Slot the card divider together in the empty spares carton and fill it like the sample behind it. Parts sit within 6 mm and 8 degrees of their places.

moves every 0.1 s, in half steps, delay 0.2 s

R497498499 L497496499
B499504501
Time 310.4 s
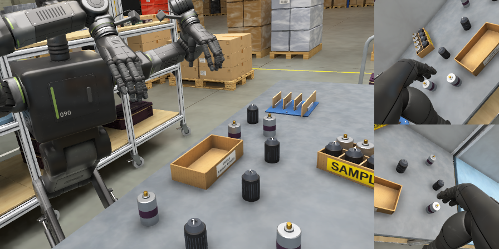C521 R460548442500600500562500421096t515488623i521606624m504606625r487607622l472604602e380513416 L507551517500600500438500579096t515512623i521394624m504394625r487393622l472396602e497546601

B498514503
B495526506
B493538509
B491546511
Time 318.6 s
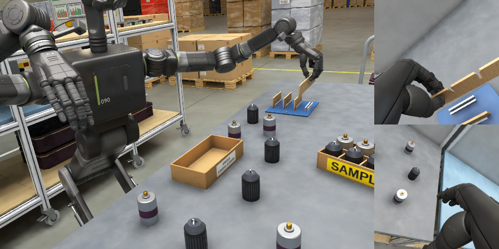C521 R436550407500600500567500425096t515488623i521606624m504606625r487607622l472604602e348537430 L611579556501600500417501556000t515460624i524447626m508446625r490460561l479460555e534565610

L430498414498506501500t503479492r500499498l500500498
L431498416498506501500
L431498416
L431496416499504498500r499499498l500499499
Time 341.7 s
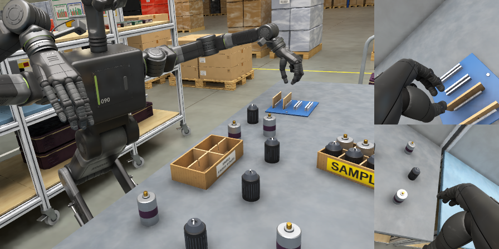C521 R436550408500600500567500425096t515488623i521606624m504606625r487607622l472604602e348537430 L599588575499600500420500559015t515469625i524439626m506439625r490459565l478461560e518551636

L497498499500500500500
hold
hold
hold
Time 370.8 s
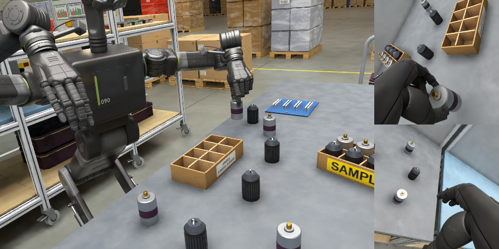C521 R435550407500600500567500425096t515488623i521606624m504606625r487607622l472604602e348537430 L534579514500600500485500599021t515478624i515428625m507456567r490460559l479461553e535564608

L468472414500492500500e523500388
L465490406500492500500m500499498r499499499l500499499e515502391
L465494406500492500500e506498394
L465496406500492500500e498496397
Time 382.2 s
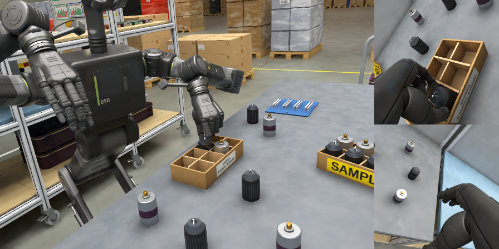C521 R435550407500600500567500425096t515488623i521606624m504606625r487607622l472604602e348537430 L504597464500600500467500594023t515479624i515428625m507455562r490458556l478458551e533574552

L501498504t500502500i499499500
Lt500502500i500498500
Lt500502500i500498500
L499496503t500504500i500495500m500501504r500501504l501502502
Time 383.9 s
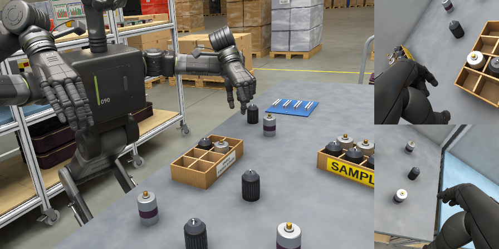C521 R435550407500600500567500425096t515488623i521606624m504606625r487607622l472604602e348537430 L535579486500600500460500592032t514486624i514421625m507457574r490460566l478461559e540566579

L586500559500494500500
L578508553500494500500
L553528537500494500500
L527542522501494497500
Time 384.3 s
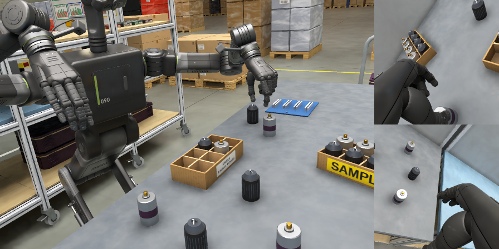C521 R435550407500600500567500425096t515488623i521606624m504606625r487607622l472604602e348537430 L553579497499600500456500590032t514486624i514421625m507457574r490460566l478461560e539565590

L510530509
hold
L498498501500500500500
hold
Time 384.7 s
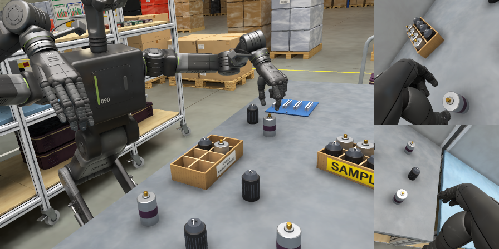C521 R436550407500600500567500425096t515488623i521606624m504606625r487607622l472604602e348537430 L561586503500600500453500588032t514486624i514421625m507457574r490460566l478461560e538567596

L498500501
L498514501
L498530501
L498538501
L499538503
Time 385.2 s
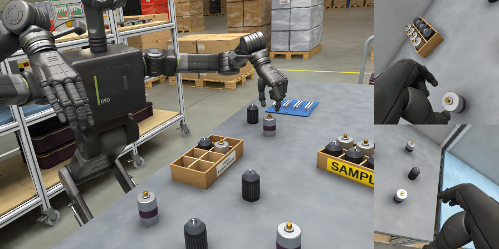C521 R435550407500600500567500425096t515488623i521606624m504606625r487607622l472604602e348537430 L561588503500600500453500588032t514486624i514421625m507457574r490460566l478461560e538567597

L499532503
L498524501
L498512501
hold
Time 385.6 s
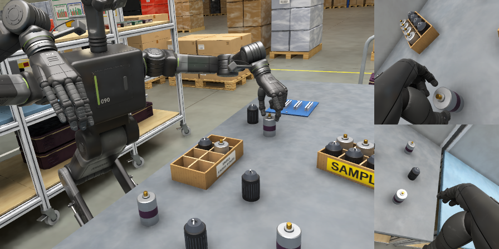C521 R435550407500600500567500425096t515488623i521606624m504606625r487607622l472604602e348537430 L561597503500600500453500588032t514486624i514421625m507457574r490460566l478461560e537570599

hold
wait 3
L497498499
hold
hold
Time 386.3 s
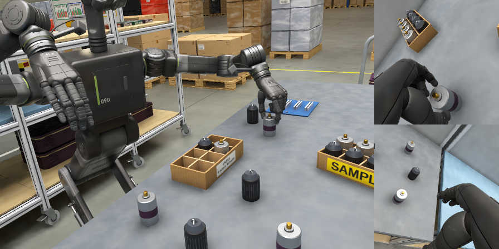C521 R435550407500600500567500425096t515488623i521606624m504606625r487607622l472604602e348537430 L561598503500600500453500588032t514486624i514421625m507457574r490460566l478461560e537570599

hold
Lt501494500i501506500
Lt501489500i501511500
Lt501495500i501505500m500500499
Lt501489498i501509498m500500497r500500498l501499498
Lt501483496i502515496r500500497
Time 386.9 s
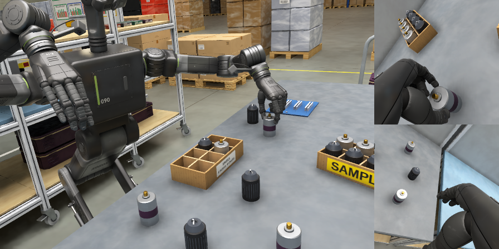C521 R435550407500600500567500425096t515488623i521606624m504606625r487607622l472604602e348537430 L560598503500600500453500588024t515481625i515427625m507457574r490460566l478461560e537570599

Lt501481496i502516496m500500497l501499497
L498480501t501480495i502519495m500500497r500500497
L498450501m500500497r500500497l501500498
L497416499t502480495m500500497l500500498
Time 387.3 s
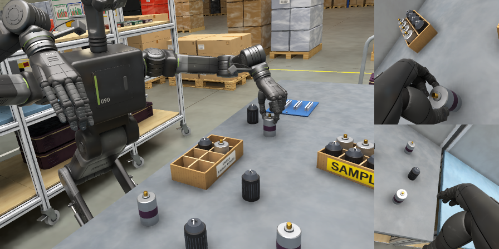C521 R436550407500600500567500425096t515488623i521606624m504606625r487607622l472604602e348537430 L560598503500600500453500588022t515479624i516428625m507457571r490460563l479460557e537570599

L495396498m500500497r500500497l500500498
L478400484500502500500e512466460
L453424461500506500500m500500497r500499497l500499498e511472445
L433458441500508500500e507486436
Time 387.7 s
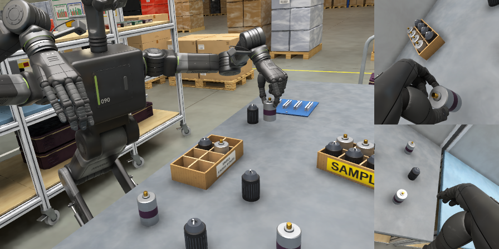C521 R436550407500600500567500425096t515488623i521606624m504606625r487607622l472604602e348537430 L559578501500600500453500588022t515479624i515428625m507457566r490460559l479460554e539564592

L423484431500508500500e504496433
L420500428500508500500m500499498r500499498l500499498
L418504429500510500500
L421502430500510500500
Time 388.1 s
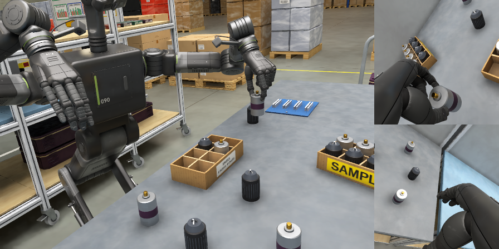C521 R435550407500600500567500425096t515488623i521606624m504606625r487607622l472604602e348537430 L544574487500600500459500591022t515479624i515428625m507456564r490459557l478459552e540562578

L424502433498508501500m500499500r500498499
L433504441498508501500
L443502452500506500500
L462498471500504500500
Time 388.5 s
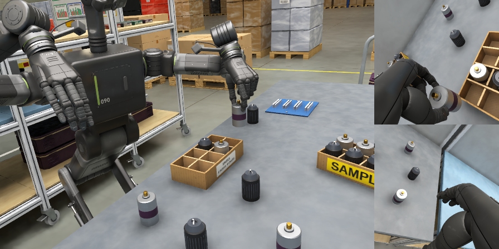C521 R435550407500600500567500425096t515488623i521606624m504606625r487607622l472604602e348537430 L529575473500600500464500593022t515479624i515428625m507455563r490457556l478458551e539563565

L483496489
L498496501
hold
hold
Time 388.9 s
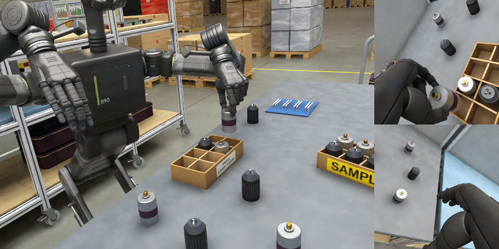C521 R435550407500600500567500425096t515488623i521606624m504606625r487607622l472604602e348537430 L522576467500600500467499594022t515479624i515428625m507455563r490457555l478458551e537563557

hold
hold
L501496504
hold
hold
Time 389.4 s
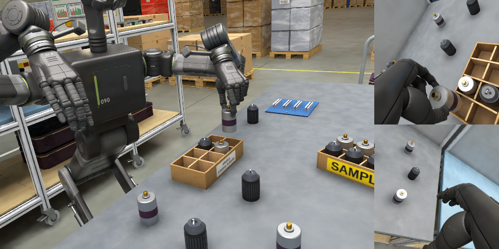C521 R435550407500600500567500425096t515488623i521606624m504606625r487607622l472604602e348537430 L522576467500600500467500594022t515479624i515428625m507455563r490457555l478458551e537563557

hold
L499508504
L499520504
L501530504
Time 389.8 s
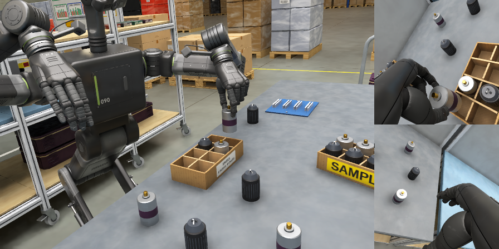C521 R435550407500600500567500425096t515488623i521606624m504606625r487607622l472604602e348537430 L523576467500600500467500594022t515479624i515428625m507455563r490457555l478458551e537564557

L501536504e503516514
L499542503e501518515
L499546503e500522513
L499544503
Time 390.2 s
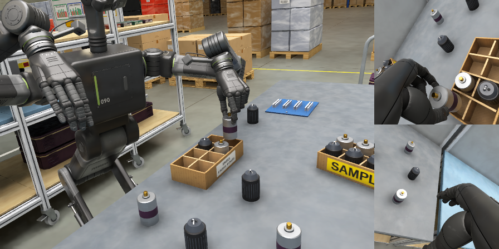C521 R435550407500600500567500425096t515488623i521606624m504606625r487607622l472604602e348537430 L523582468500600500467500594022t515479624i515428625m507455563r490457555l478458551e537567559

L499540503
L501530502
L501520502
L499508503
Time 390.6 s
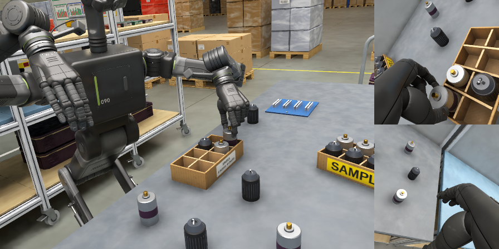C521 R435550407500600500567500425096t515488623i521606624m504606625r487607622l472604602e348537430 L523593468500600500467500594022t515479624i515428625m507455563r490457555l478458551e537571562

hold
hold
hold
Rm500499500
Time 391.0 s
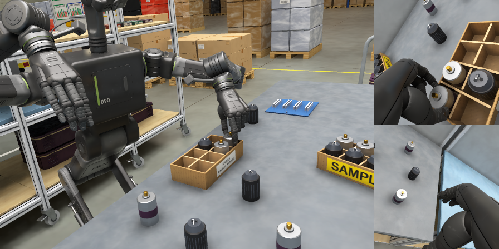C521 R435550407500600500567500425096t515488623i521606624m504606625r487607622l472604602e348537430 L523596468500600500467500594022t515479624i515428625m507455563r490457555l478458551e537573562

Ri498500500m500485500r500492501l500499501
Ri496500500m500453485r500462496l502480507
Ri495500500m501445465r502438471l505448498
Rm502460454r502448450l507438471
